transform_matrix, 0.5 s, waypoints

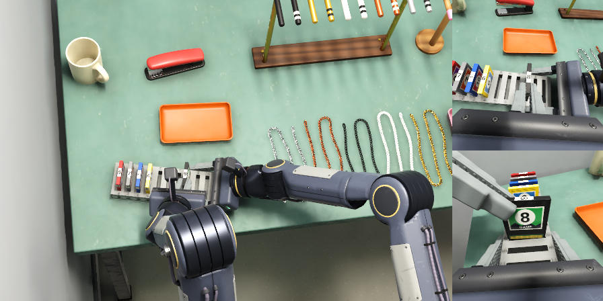R 501 270 19, 7 87 -49, 100 -8 0, 77. L 480 279 91, 69 -11 -71, -7 -99 9, 7. Camera -76 258 1624, 39 -4 -92, 2 -100 5
right matrix: 0.039 0.997 0.065 0.501 0.486 -0.076 0.870 0.270 0.873 -0.002 -0.488 0.019; gripper: 0.077
left matrix: 0.718 -0.066 0.692 0.480 0.014 -0.994 -0.109 0.279 0.695 0.088 -0.713 0.091; gripper: 0.007

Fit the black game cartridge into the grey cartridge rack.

right matrix: 0.037 0.997 0.066 0.501 0.483 -0.075 0.873 0.270 0.875 0.000 -0.484 0.018; gripper: 0.068
left matrix: 0.687 -0.070 0.723 0.478 -0.033 -0.997 -0.066 0.275 0.726 0.021 -0.687 0.080; gripper: 0.000
